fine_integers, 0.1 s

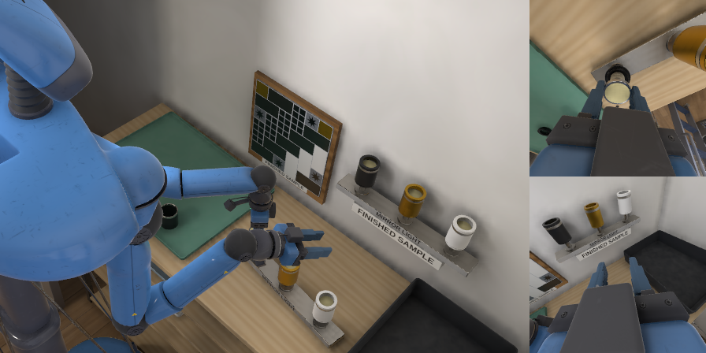R 467 -427 359, 83 -45 -32, -48 -88 0, 42. L 524 -177 128, -1 -1 -100, -72 -70 1, 47. Base. Camera -364 -881 1573, 54 42 -73, 68 -73 8
46729,-42721,35910,22665,-5803,16332,4162,52365,-17725,12819,28862,-12171,-50,4698,0,0,0

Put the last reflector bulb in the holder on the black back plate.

46742,-42730,35906,22663,-5805,16339,4162,52366,-17733,12455,28873,-12176,85,6298,3,6,-3
